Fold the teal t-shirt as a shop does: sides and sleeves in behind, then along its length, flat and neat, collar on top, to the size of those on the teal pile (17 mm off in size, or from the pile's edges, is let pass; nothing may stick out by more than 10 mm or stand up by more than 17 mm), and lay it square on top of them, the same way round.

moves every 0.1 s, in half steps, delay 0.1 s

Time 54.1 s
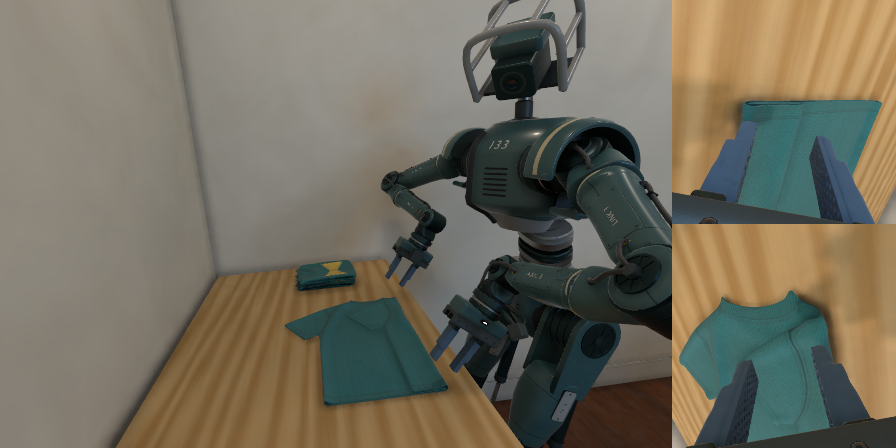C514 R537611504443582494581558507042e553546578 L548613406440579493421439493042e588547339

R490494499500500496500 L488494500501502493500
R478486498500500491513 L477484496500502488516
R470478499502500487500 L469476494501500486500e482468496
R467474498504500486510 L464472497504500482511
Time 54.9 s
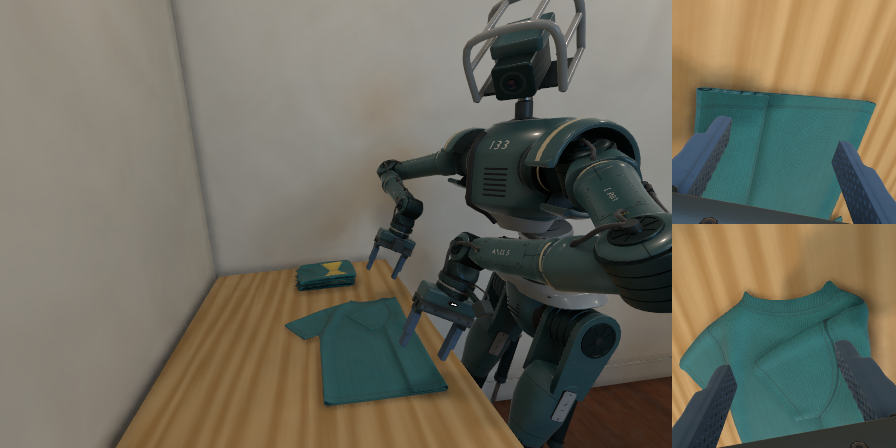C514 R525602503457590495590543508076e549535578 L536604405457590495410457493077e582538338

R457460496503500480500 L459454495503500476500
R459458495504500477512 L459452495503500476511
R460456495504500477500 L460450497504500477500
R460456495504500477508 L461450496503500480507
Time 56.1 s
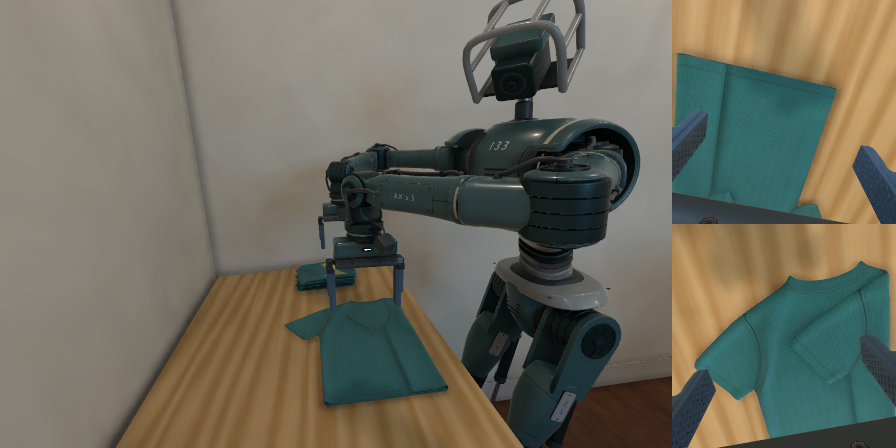C514 R499577499497600499600503509110e537520566 L509577402497600500400497492110e563523348

R483492498 L483490498500500496500
hold
hold
hold
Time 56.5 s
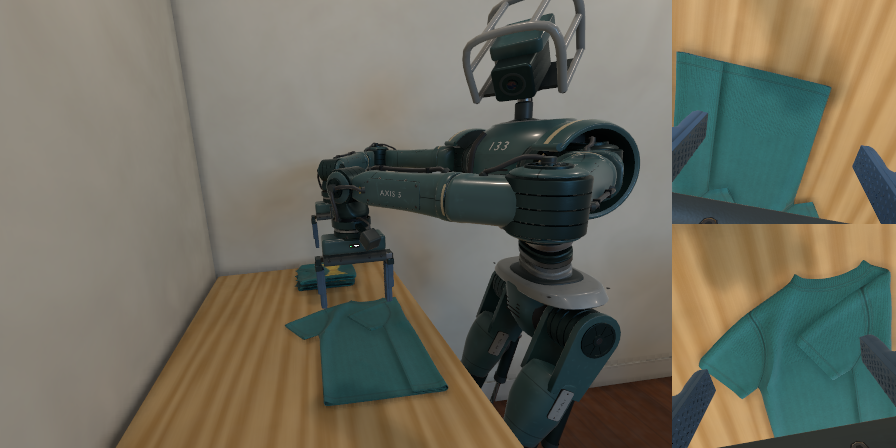C514 R496575499500600500600500509110e535519563 L506575402500600500400500492110e560523350

B501501500
B508505500
R500500500 B519512500
B528518500
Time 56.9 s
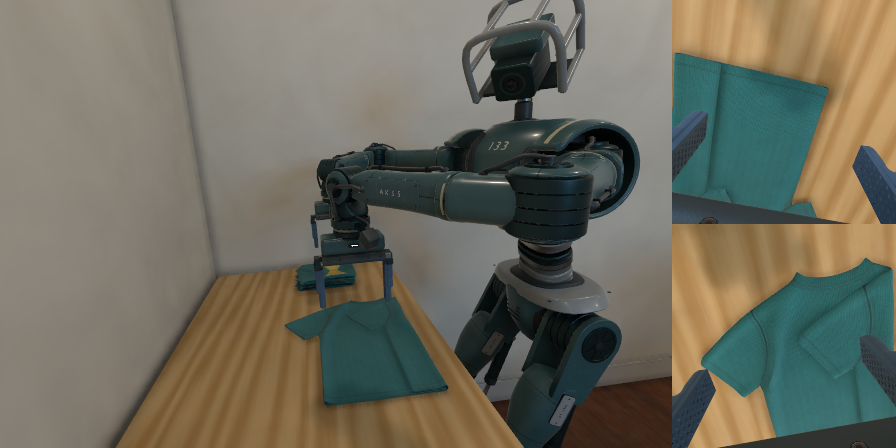C514 R494575498500600500600500509110e534519562 L505575401500600500400500492110e559523349

B528518500
B518512500
hold
hold
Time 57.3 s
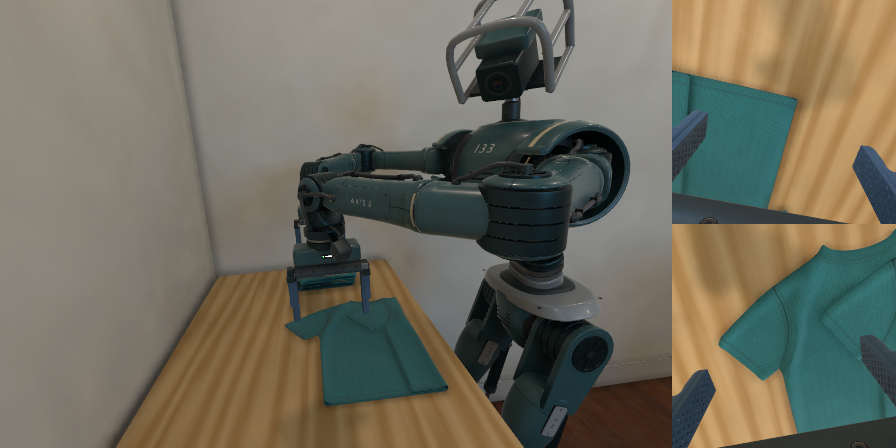C514 R484576490500600500600500509110e524519554 L494576393501600500400501492110e549523342

hold
hold
hold
hold
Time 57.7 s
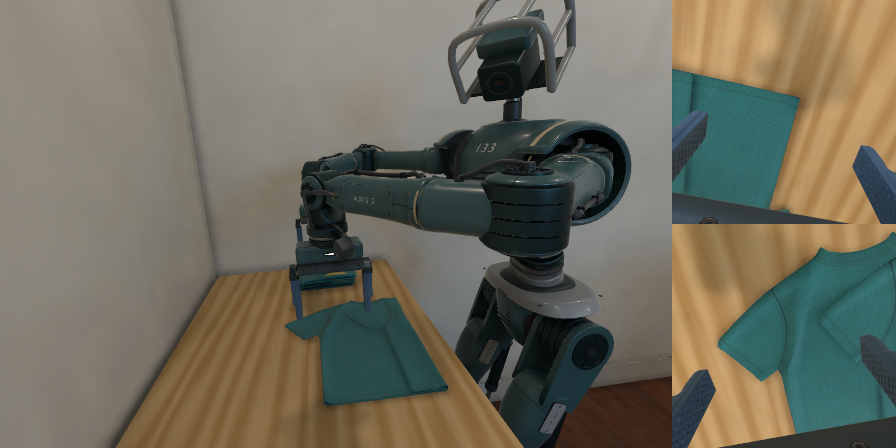C514 R485575490500600500600500509110e525519555 L495575393500600500400500492110e549523342

hold
R496506497500500500497 L498506501500500500497
R490514494500500500488 L497514504500500500489
R484526488 L497526506
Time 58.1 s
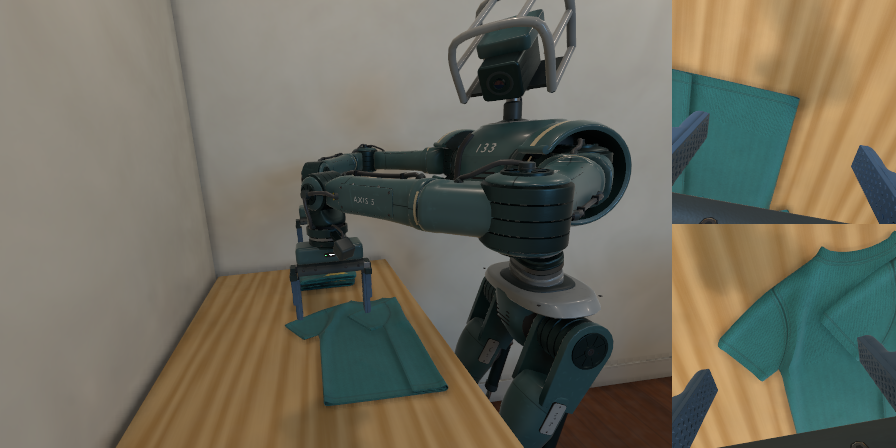C514 R485576490500600500600500509103e525519554 L495576394500600500400500492103e549523342

R478536485500500500488 L495536507500500500489
R471546480 L491546509
R467552477500500500483 L491552512500500500484
R463558475 L492558514
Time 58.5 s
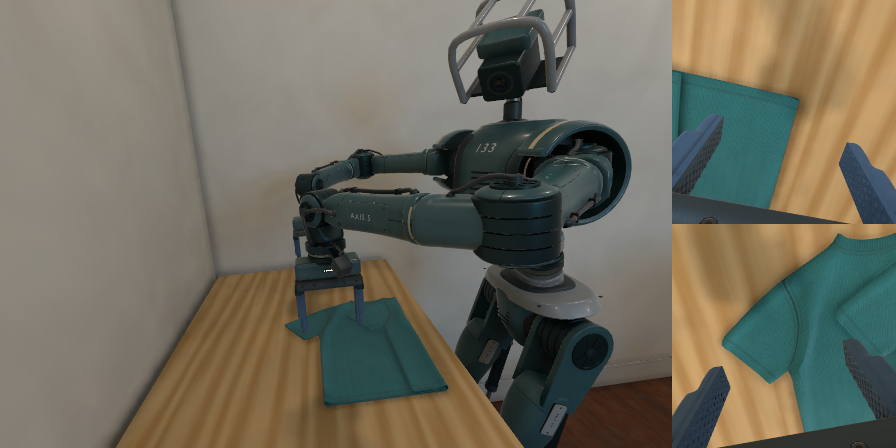C514 R479585486500600500600500509082e522523550 L494585396500600500400500492084e548526343

R460560474500500500480 L489562513500500500482
R459562472 L490564515
R459562472498500501482 L489562513501498502485
R462560473e488526449 L492560514e490520515
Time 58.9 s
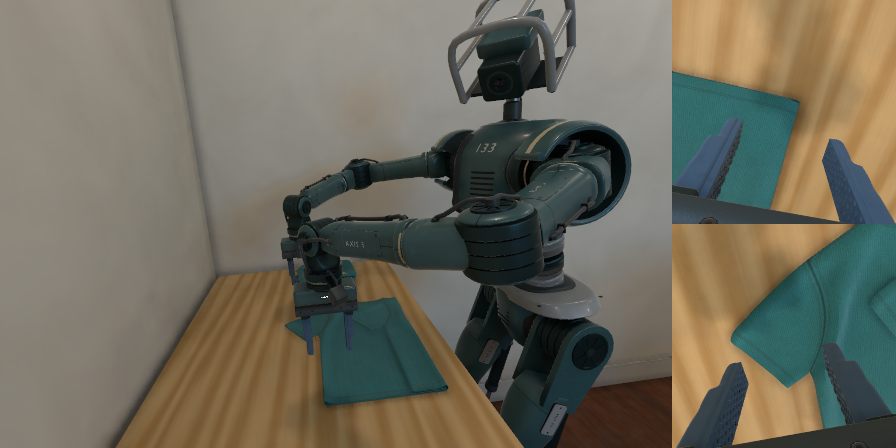C514 R471598481501600500600499508054e518530540 L492598399501600500400501492058e545532347

R466554475501500502488 L491556512500500500490
R470546478 L492548511
R474540482498500501496 L494540510500500500497
R482528487498500501500 L495528507
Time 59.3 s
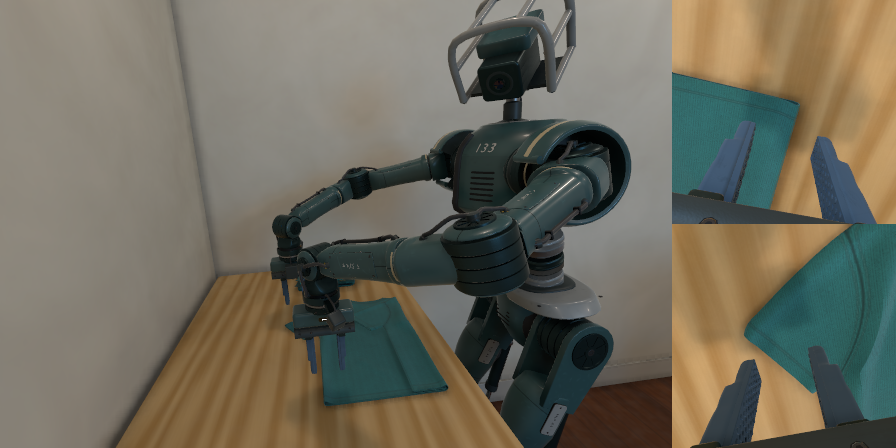C514 R464609476501600500600499508034e515536528 L490609401501600500400501492040e543537350

R489518492 L497516504
R493508495 L499508503
R497502499
hold
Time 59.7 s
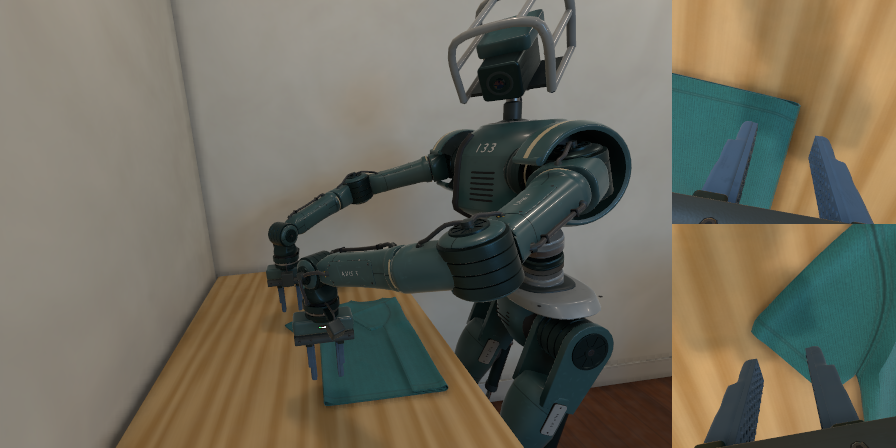C514 R461613475500600500600500508034e515539523 L489613402500600500400500491040e542539352

hold
R500502500 L500502500
R500508500 L499508498
R500514500 L501516497
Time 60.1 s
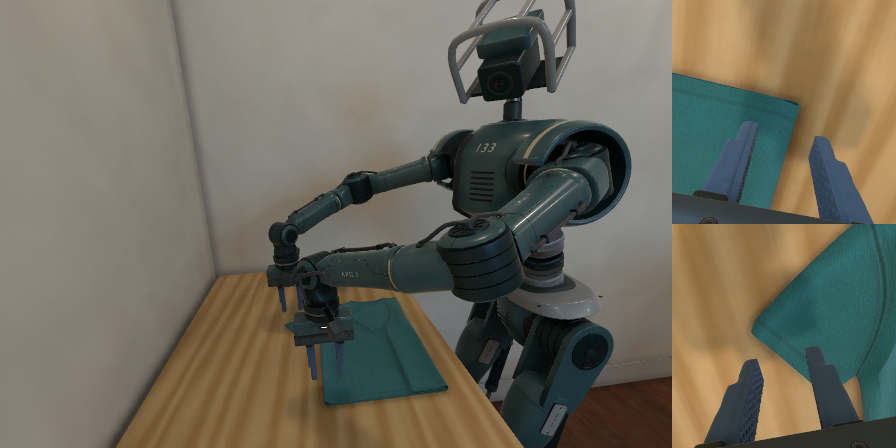C514 R461613475500600500600500508034e515539523 L489613402500600500400500491040e542539352

R499520503501500497500 L502520499499500498497
R500524504 L502524499
R500526504 L502528499501500497500
R500528504499498498500 L501530497500500496500
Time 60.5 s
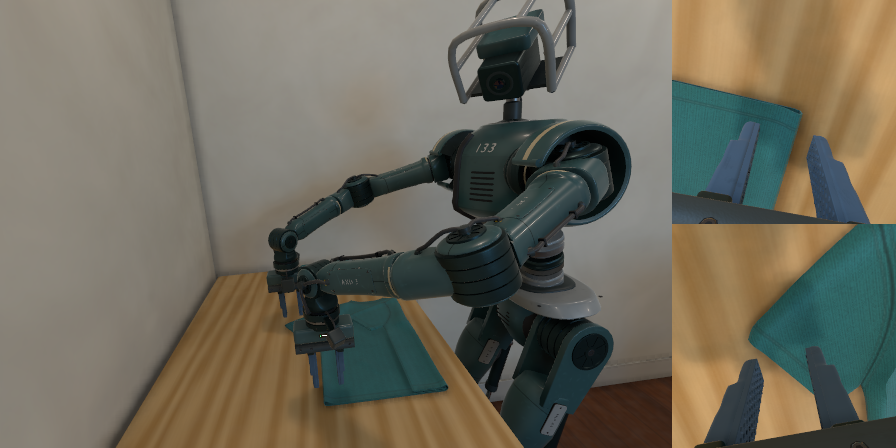C514 R461618475501600500600499508034e516541522 L490618402501600500400501491037e542541353

R499528503501498497500 L501528497
R499526503 L502528499501500497500
R499522503 L503524498501500497500
R499516503499500498500 L502516499
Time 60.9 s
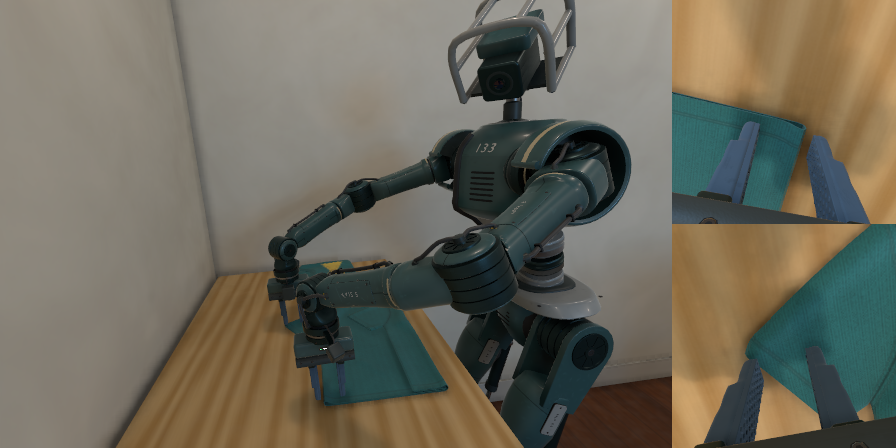C514 R461624476503600501600497509034e516544519 L490624401504600500400504491037e542544355

R498510501 L500510500
hold
L500502500
hold
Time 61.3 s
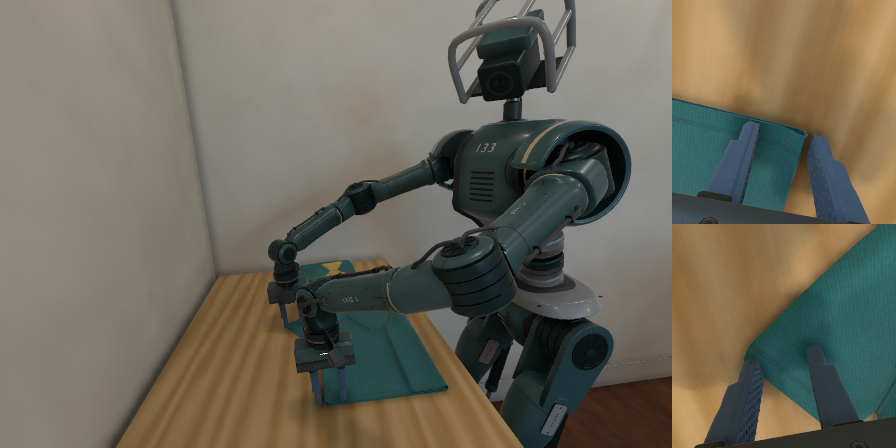C514 R461625476503600500600497509034e517546518 L490626401504600500400504491037e542546356

hold
R500502500 L500502500
R500504500 L500504500
R502506499 L500506500
R502506499 L500506500
R500508500 L502506499
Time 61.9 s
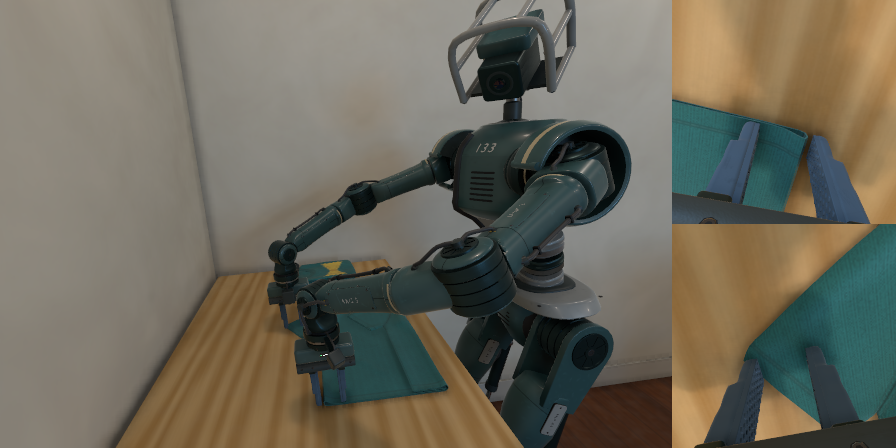C514 R461626476503600500600497509034e517546518 L490627401504600500400504491037e542546356

R500508500 L502508499
R503508501500500500497 L502508499500500500494
L503510501
R505508502502500499493 L504508500500500500495
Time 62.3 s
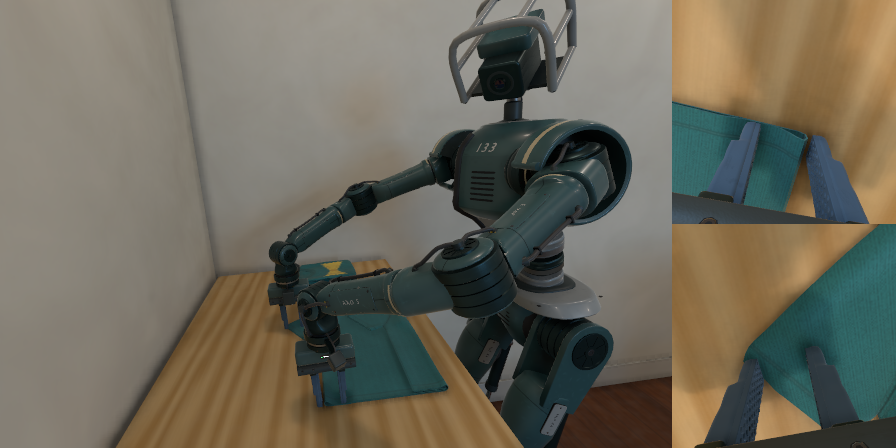C514 R461627476503600500600497509033e517547518 L490627401504600500400504491032e542547356

R507508501 L504508500
R507508501501500497496 L504508500500500500495
R507508501 L506506499
R508508502499500498495 L504506500500500500495
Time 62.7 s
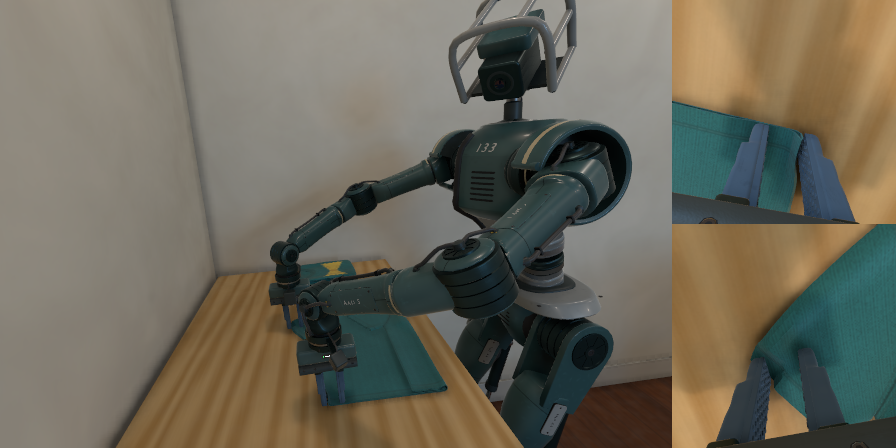C514 R462627476502600501600498509023e517547518 L491627401505600500400505491023e542547356

L506508499
R506508503501500497495 L506508499500500500495
R508508502 L506506499
R507508501501500497496 L506506499500500500496
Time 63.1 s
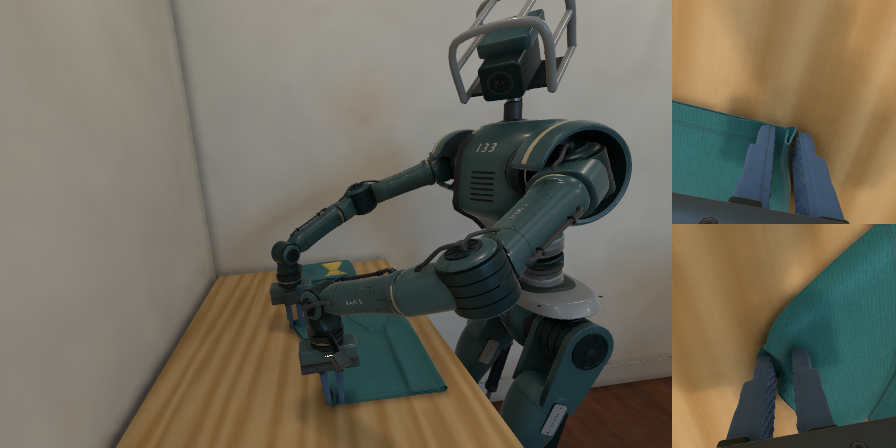C514 R463627476502600500600498509013e517547520 L492627402505600500400505491014e542547355

R507508501 L506508499
R505508502500500500495 L504508500500500500495
R505508502500500500495 L504506500499500498495
hold
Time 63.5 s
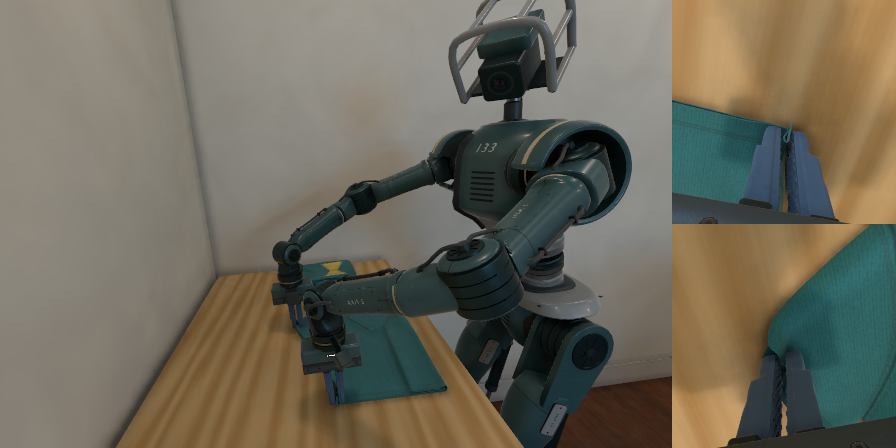C514 R463627476502600500600498509004e517547521 L493627402504600500400504491004e543547354

L501508497
hold
R501508502501500497490
hold
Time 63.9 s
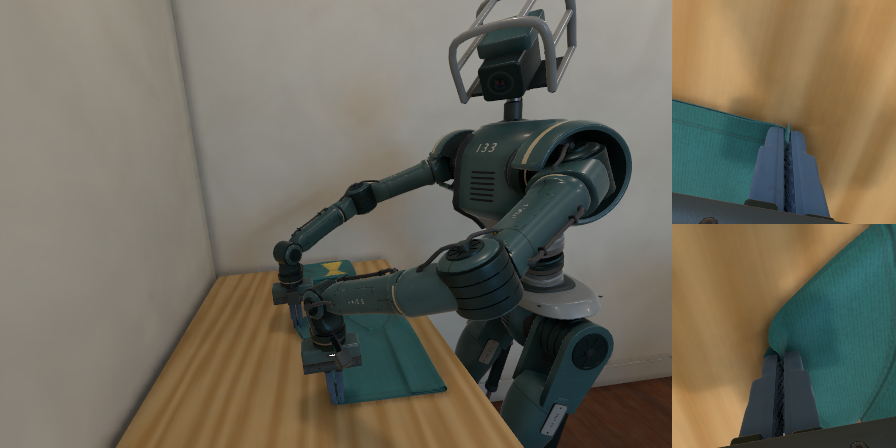C514 R464627476502600500600498509003e517547521 L493627402505600500400505491003e543547355

R503510501
hold
R503508501
hold
hold
L502506499
hold
hold
L501508497
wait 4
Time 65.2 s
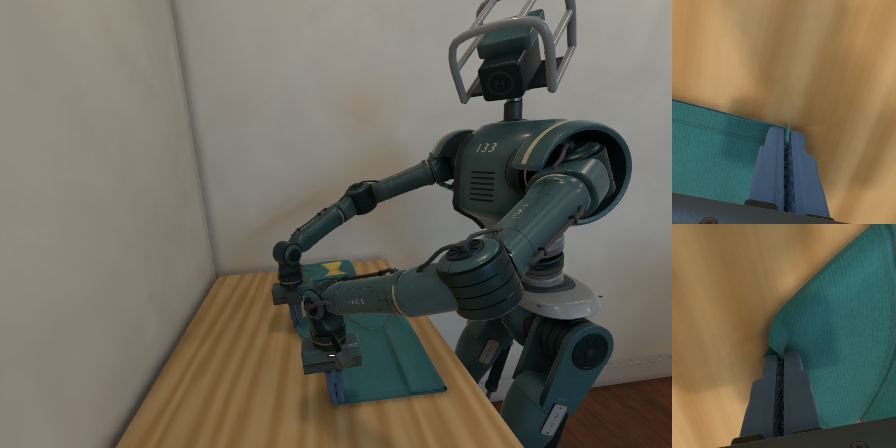C514 R464627476503600500600497509003e517547521 L493627402505600500400505491003e543547354

hold
hold
hold
hold
hold
hold
hold
R503510501 L501506497
hold
R503508501 L501508497
hold
hold
hold
hold
hold
hold
hold
R501510502
hold
R503508501
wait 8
R501510502
hold
hold
R501508502
hold
hold
hold
R503498501501502502500 L502502499501500502500
R504490503 L502498499499500503500
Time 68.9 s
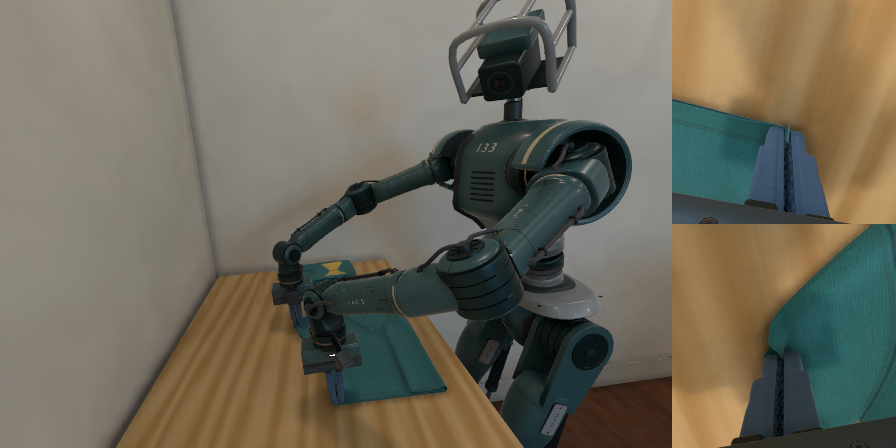C514 R464627476503600500600497510003e517547520 L493627402505600500400505491003e543547354

R503480501500500504500 L502494499498500505500
R503474501498500505500 L502488499499500507500
R505472502498500505500 L500488500499500507500
R505474502499500507500 L500488500499500507500
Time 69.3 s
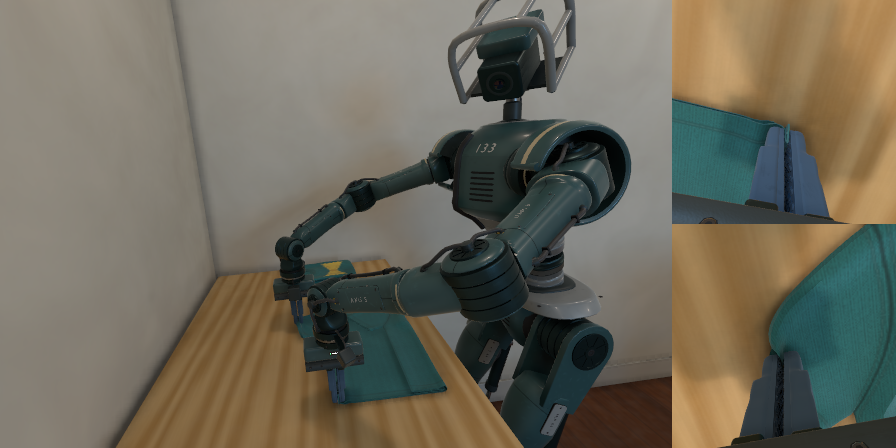C514 R464623476500600500600500509003e517544525 L494626402501600500400501491003e544546353

R510474501499500507500 L503490501499500507500
R513472502499500507500 L504488500499500507500
R515472503498500508500 L504488500499500507500
R520472503498500508500 L505488502499500510500
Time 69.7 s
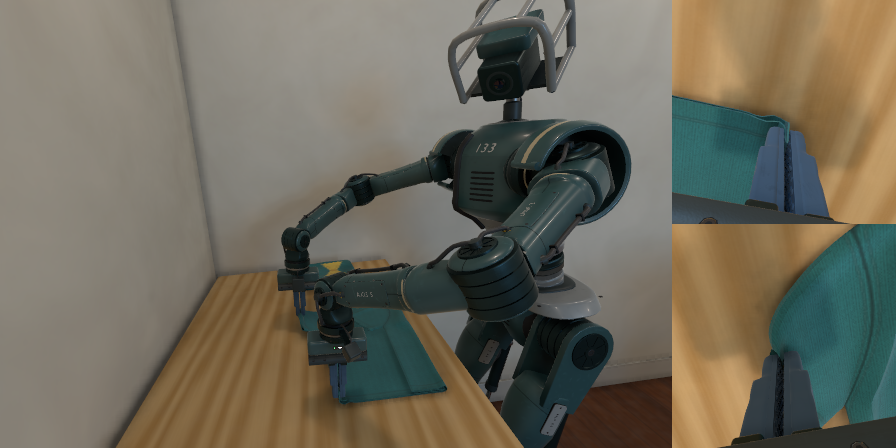C514 R466617477494600500599506509003e517541531 L494623402496600500400496491003e545545350

R522472502499500510500 L508490502499500510500
R524472503500500509500 L509490500499500510500
R530474504500500509500e506476531 L509488500499500510500
R532474505499500510500 L510488501499500510500
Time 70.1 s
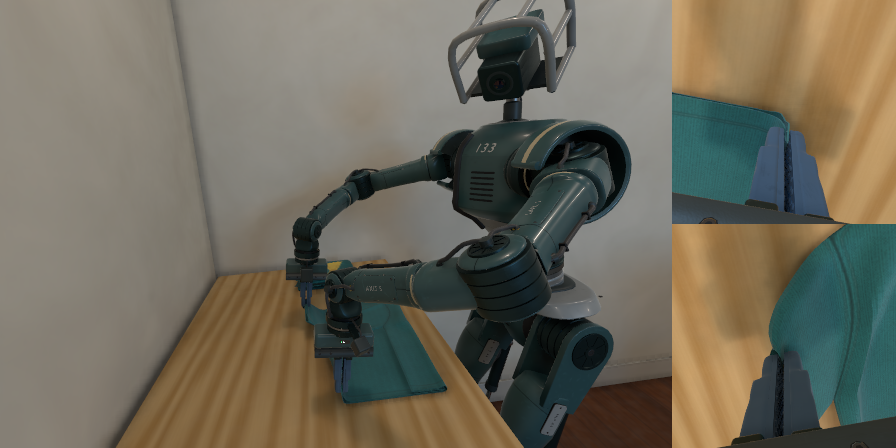C514 R471611477488599499599512509003e519538538 L496621402489599499401489491003e548543347

R534474504499500510500 L513490502499500510500
R539476504498500508500 L513490502499500510500
R541480505499500510500 L514492501499500510500
R544482505499500510500 L514492501499500510500
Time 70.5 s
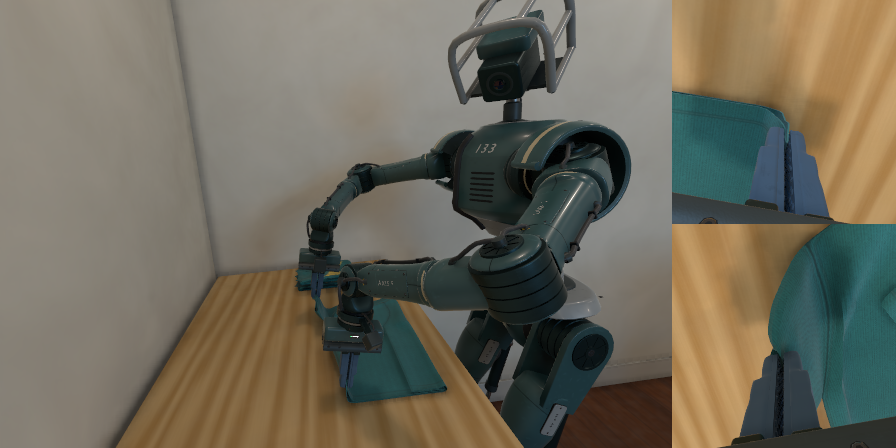C514 R479605478480598498598520509003e521534545 L498618402481598498402481491003e550543345

R547484506499500510500 L516494500500500512500
R549486505499502510500 L517496502500500512500
R549490505500500512500 L517496502499500510500
R549492505500500512500 L517496502497500511500
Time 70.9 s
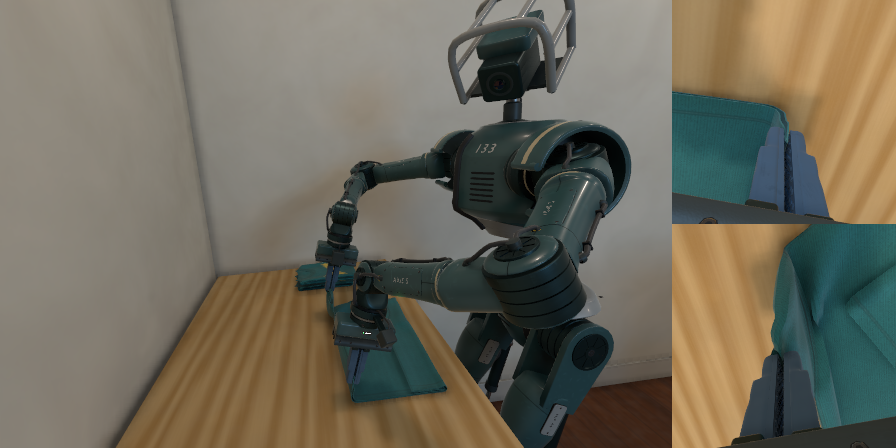C514 R489601479473596497596528508003e524533552 L502617402473596497404473492003e553543342

R551496506499500510500 L517498502498500513500
R551500506499500510500 L517500502500500512500
R550504507499500510500e509504511 L517500502499500510500
R548506503499500510500 L517502502499500510500
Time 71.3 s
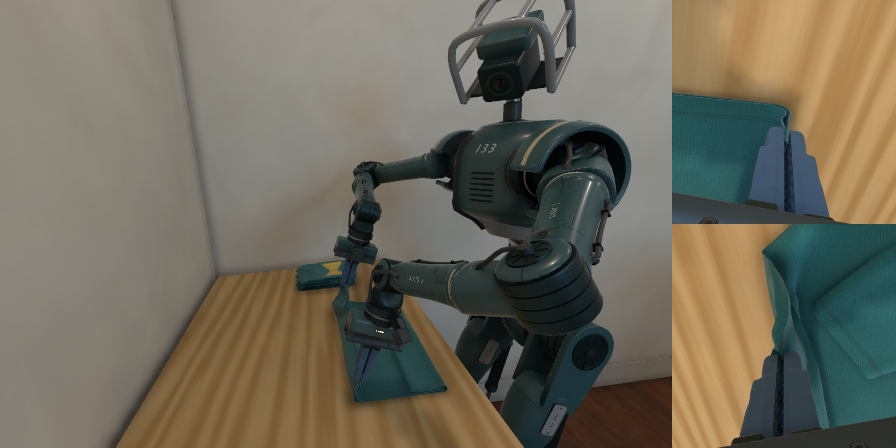C514 R500600480465593497593536508003e526534556 L506616403465594496407465492003e556544340

R546510504499500510500 L516504500500500512500
R546514504499500510500 L516504500500500512500
R542516506499500510500 L514504501497500511500
R539516504500500512500 L514506504497500511500
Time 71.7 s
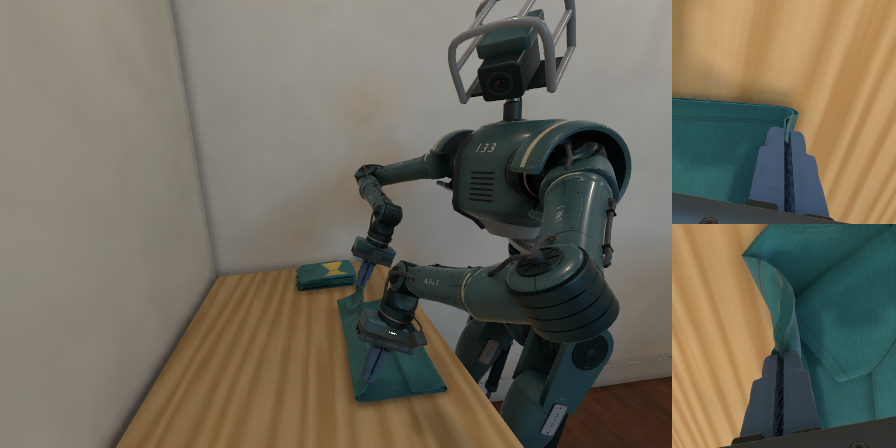C514 R510603481458591496590543508003e528536557 L509617403458590496410457492003e559545339

R536518503499500510500 L514508504499502510500
R535520501499500510500 L512508500499500510500
R531522503499500510500 L512508500499500510500
R527524503499500510500 L508508502499500510500
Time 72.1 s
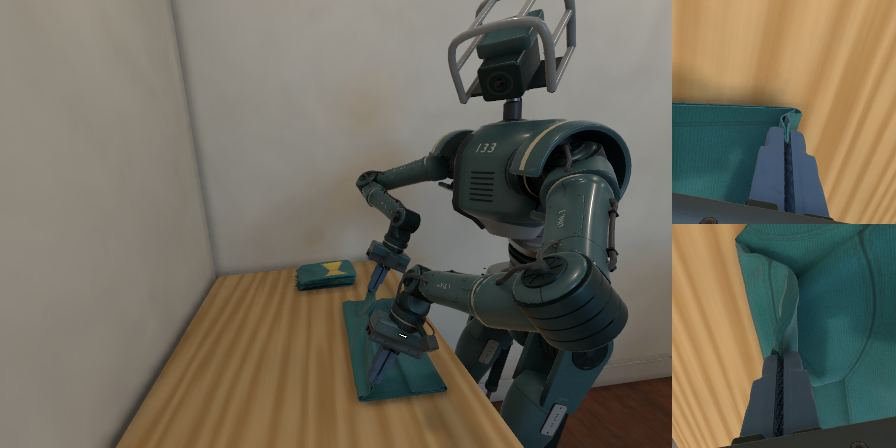C514 R518607482451587495587550508003e529542556 L512618403451587494413450493003e561548338

R523524504499500510500 L507508501500500509500
R519524501498500508500 L507508501500500509500e503504501
R517524502499500507500 L507508501499500510500
R513524502499500507500e503520489 L505508502499500510500
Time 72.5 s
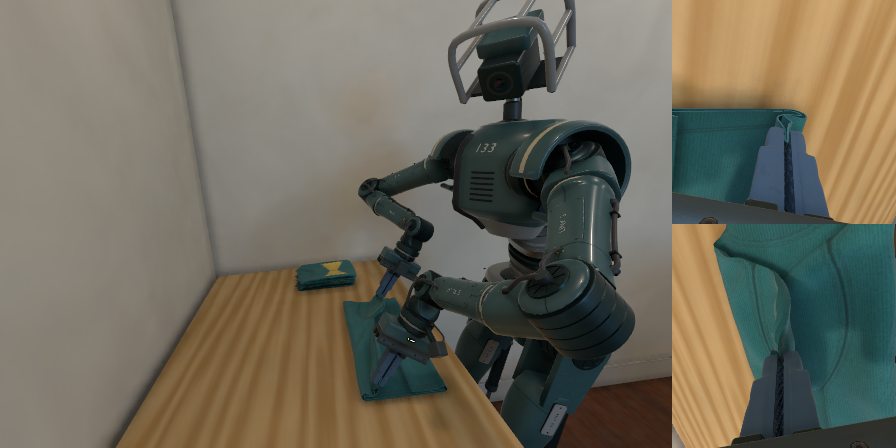C514 R524612483445583494583556507003e530549555 L514620404445583494417445493003e562550338

R510524501498500508500e503518489 L504508500499500507500
R509522500499500507500 L502508499499500507500
R507520501499500507500 L500508500499500507500
R504520500499500507500 L503508501498502505500
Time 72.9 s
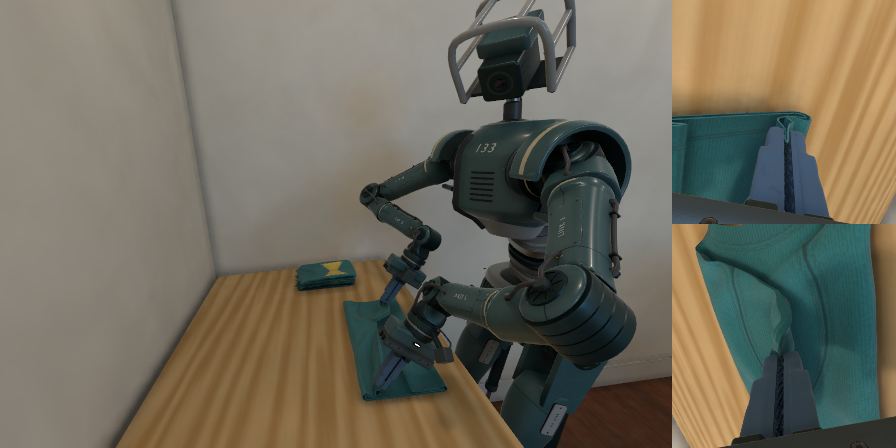C514 R526617483440580494579560507003e531553553 L515622404440579494421439493003e563552338

R503520501498500505500 L503506501498500505500
R500516500500500504500 L500506500500500504500
L500504500499500503500
R500502500
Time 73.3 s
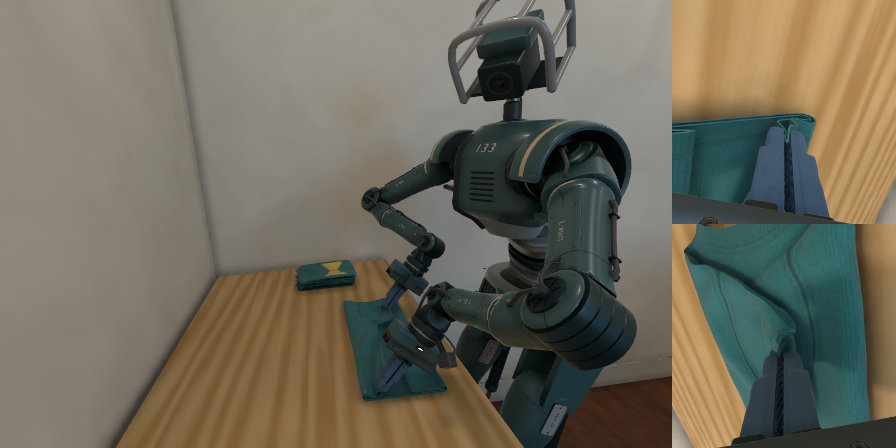C514 R527621483437577494577564507003e532556552 L515623404437577494423436494003e564553339

hold
hold
R500500500
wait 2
R500498500499500498510 L499498498502500499509
R500496500498502497514 L499496498503500496514
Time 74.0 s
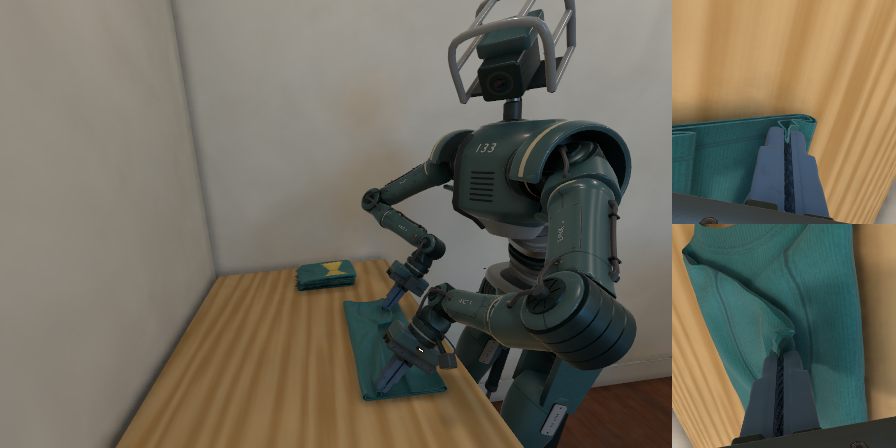C514 R527622483437577494577564507003e532557552 L515623404436577493423436494003e564554339

R502496499499502494500 L500494500501500493500
R504496500501500493515 L504496503500500491503
R508496502502500487500 L510496501502500487500
R515498503502500483500 L514498501502500483500
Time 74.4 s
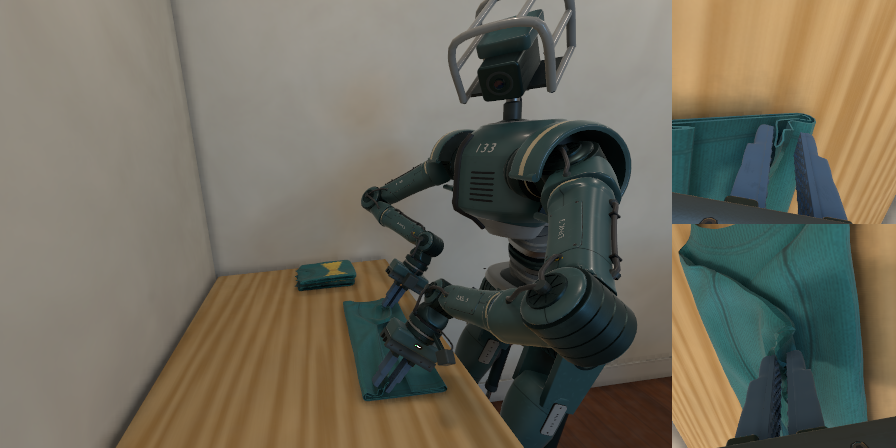C514 R527621483440580494580560506011e532555553 L516622404441580494420440493018e563552339

R517498502503500480500 L517498502503500480500
R520496503502500478500 L520498503504500477500
R520494503504500477500 L520494503504500477500
R522492502503500476504e493478504 L520492503503500476504
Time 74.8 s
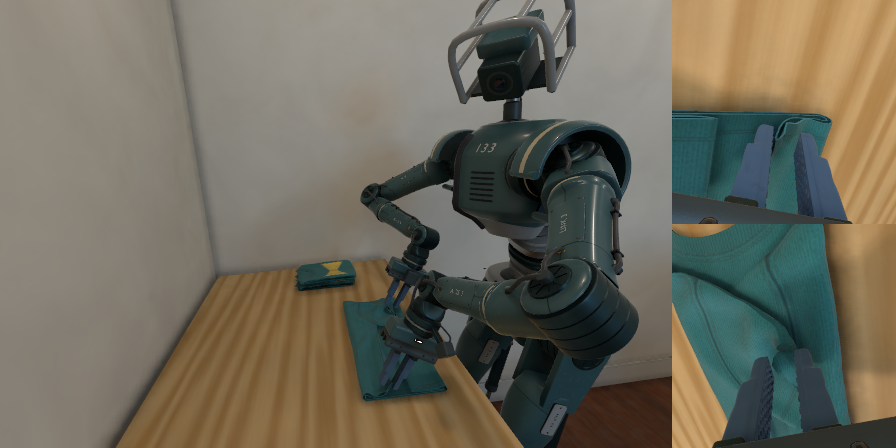C514 R531620484454588495588547507018e532553554 L520622404454589496412454492018e563550338

R518486504503500476500 L517486502502500474500
R513480502504500475512 L514480501502500474511
R505472502504498475500 L505476502502500478500
R500464500502500478518 L497474499502500483511
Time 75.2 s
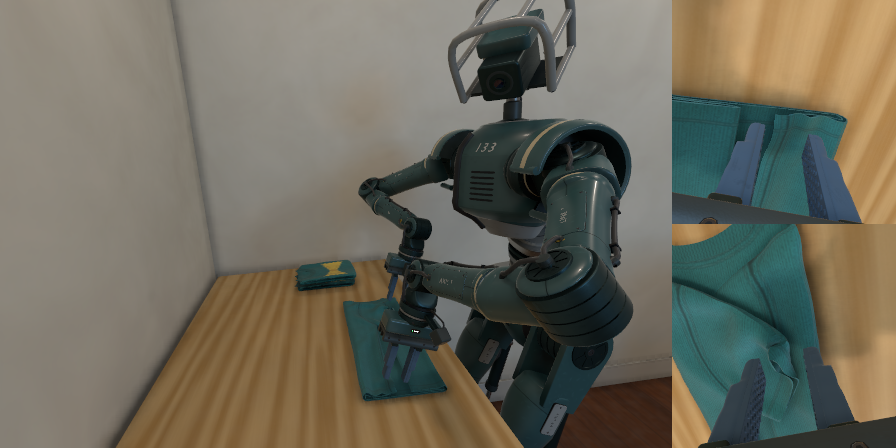C514 R535616484471596497595529508034e530548556 L523618405471596497405471492030e561545337

R498458501502500478500 L496470500502500483500
R497454502504500477519 L496466500502500483514
R494452501504500482500 L497460499502500483500
R492452502501500486518 L497458499502500483516
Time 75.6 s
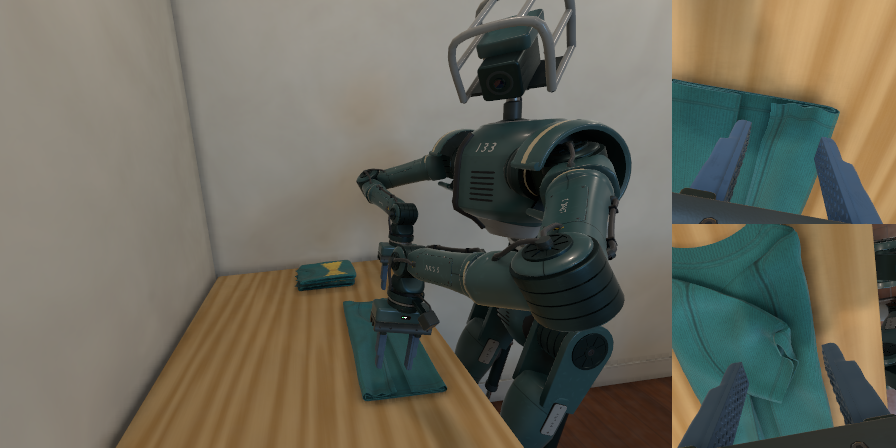C514 R534606484486599498599514508061e529540558 L522611405483599498402483492052e559541337

R486454508501500490500 L499456498502498487500e491474500
R481452515502500492517 L500452500501498490516e494472497
R477454524502500492500 L503452496501500490500e498476497
R475456532501500493514 L502452492502500492515e503478496
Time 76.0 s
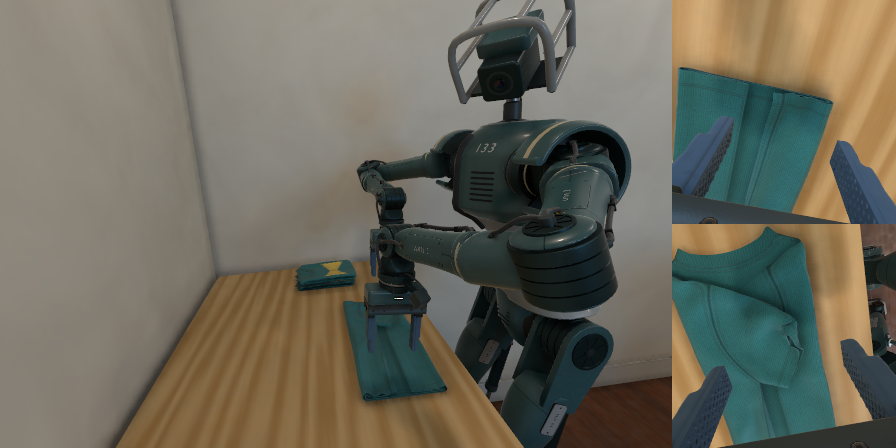C514 R531596486494600499599506508086e529533560 L522601404492600499401492491077e557536337

R470458542502500495500 L503454489501500493500e505476493
R466462546502500495509 L505454488501500493513
R464466550 L506456485
R463470553501500497504 L506458485500500496508
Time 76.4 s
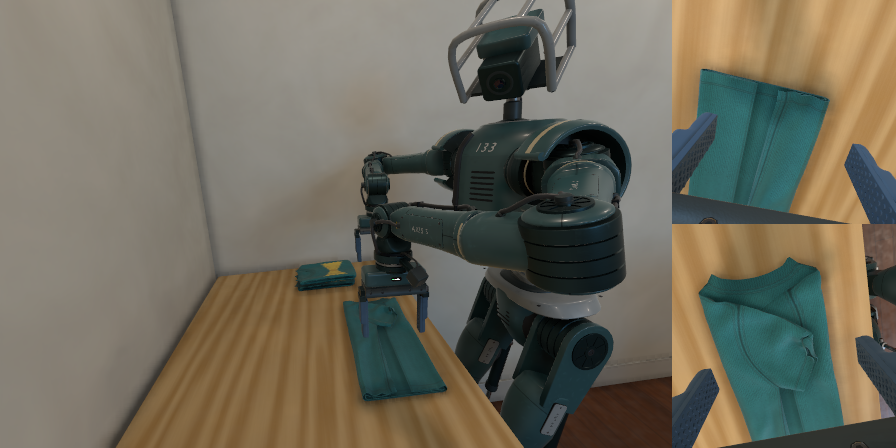C514 R524587495498600499600502508104e536526568 L523591402498600500400498491098e558531335

R466476553501500497500 L507462487
R465480552 L508466486501500497505
R467486548 L508470486
R474490540502500499500 L507476487
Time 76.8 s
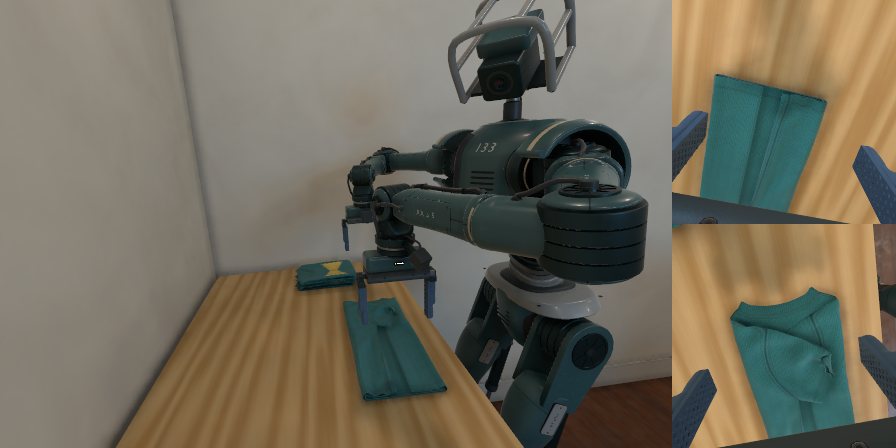C514 R516581507500600499600500508108e544524576 L525583399500600501400500491110e561527333

R483494523 L503486494
hold
R500500500
hold
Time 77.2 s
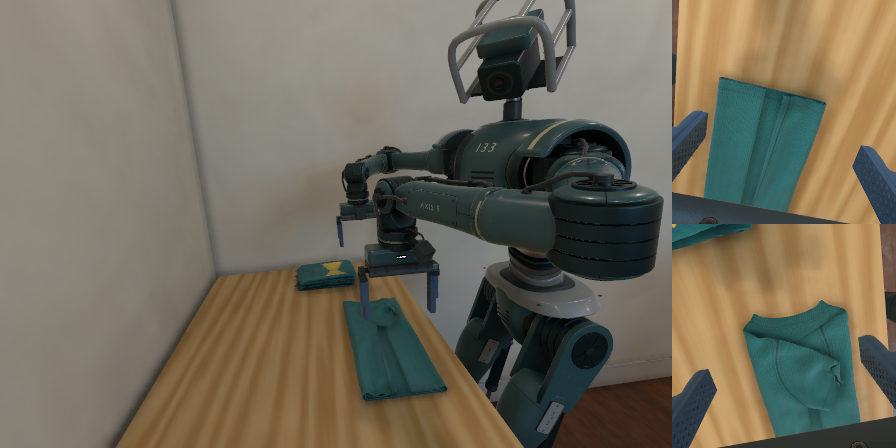C514 R513580511500600500600500508108e547523578 L525580398500600501400500491110e563526332

hold
hold
B499502500
B496508500
B492517501
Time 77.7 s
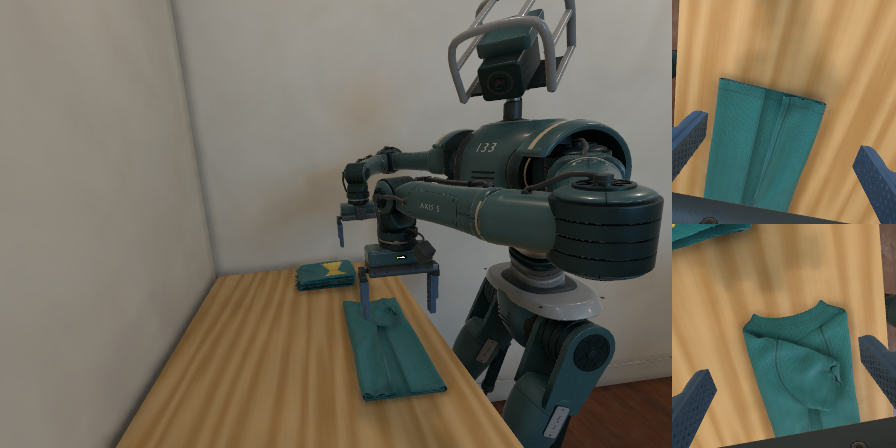C514 R514580510500600500600500508108e548523578 L526580397500600500400500491110e563526332

B488524501
L501500497 B486528502
B487527501
B489523501
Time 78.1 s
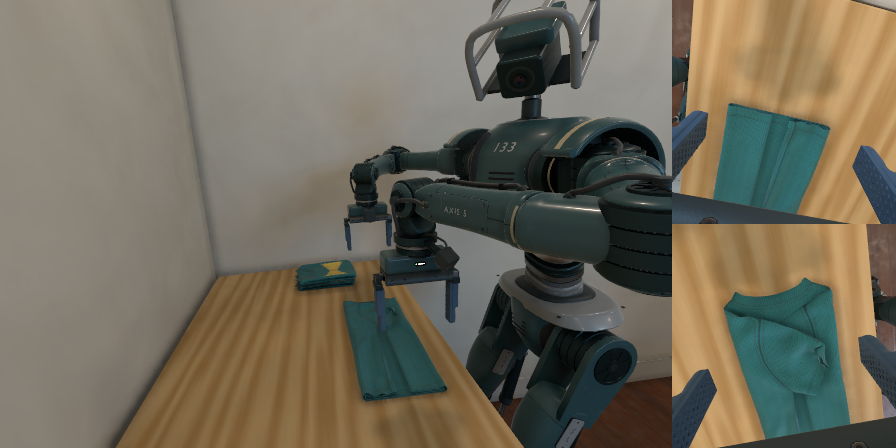C514 R520580500500600500600500509108e553523569 L532580387500600500400500491110e569526323

B493515501
hold
hold
R497502504
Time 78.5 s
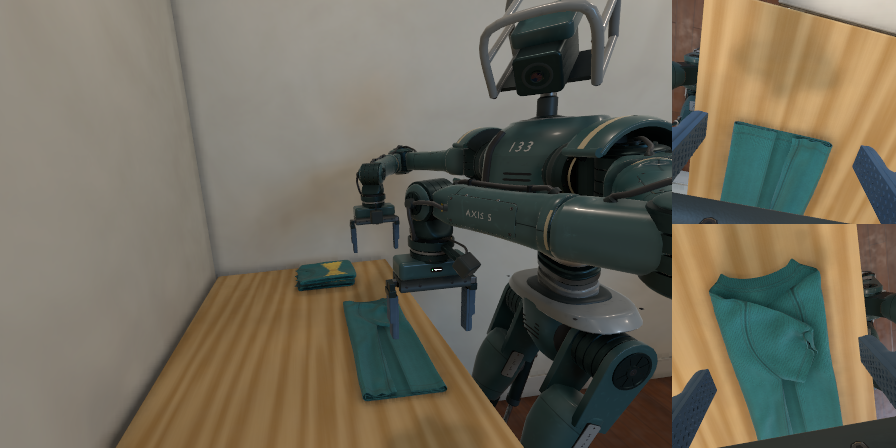C514 R523580494500600500600500509108e556523562 L535580381500600501400500491110e573526316

hold
hold
hold
hold
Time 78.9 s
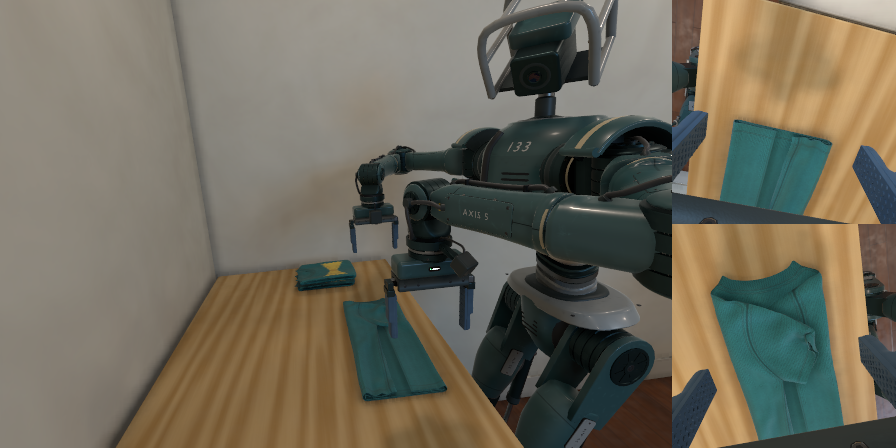C514 R522580495500600500600500509108e556523562 L535580382500600500400500491110e573526317

R492500486500494500500 L503504505500492500497
R486500471500488500500 L505506509498482501493
R481502462500482500500 L507508512499476503500
R480502461500480500494 L508510514499474503496
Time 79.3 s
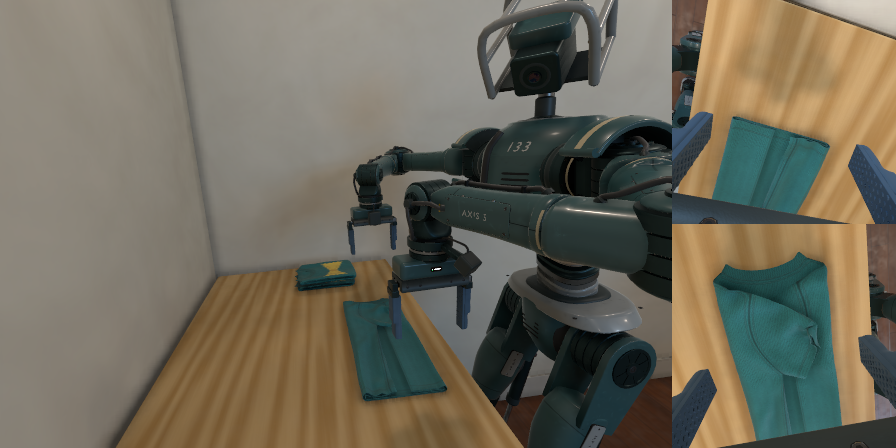C514 R520580491500600500599500515108e553523560 L536581383499600500402499482103e572526317

R478502457500480500500 L509512516501470502500
R477502454500478500490 L507512517502468503495
R475504447500474500500 L508512518502468503500
R476504445500472500496 L511514519502466503495
